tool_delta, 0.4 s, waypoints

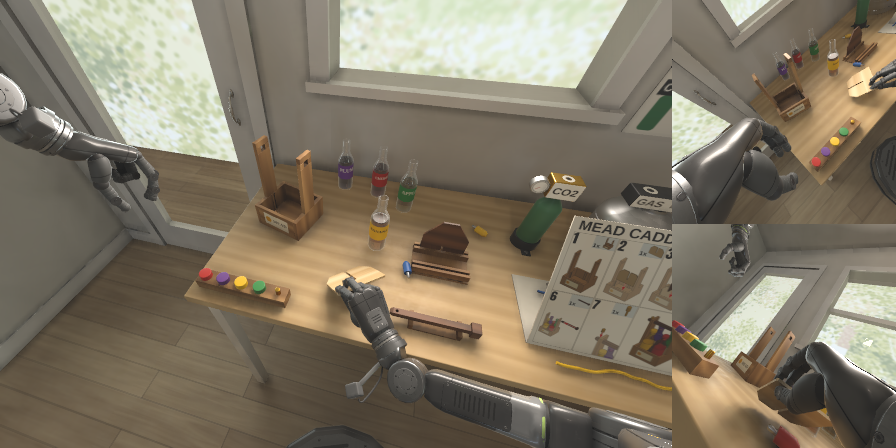R 17 586 345, -42 50 76, -24 -87 44, 0, tips 15 40 123, 23 55 125, 3 54 125, -10 41 57, -22 41 52. L -375 353 406, 7 98 -21, -53 -14 -84, 32, tips 15 -23 124, 24 -70 125, 6 -70 125, -10 -40 66, -22 -39 59. Base. Head -5 46. Camera 655, 0 72 69, 100 0 0

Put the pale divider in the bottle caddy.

R493546462485516489500t503523489i498485493m502487493r500502499l500500500 L541464515486527479501t500500500i500500500m500500500r500500500l500500499 B500500500
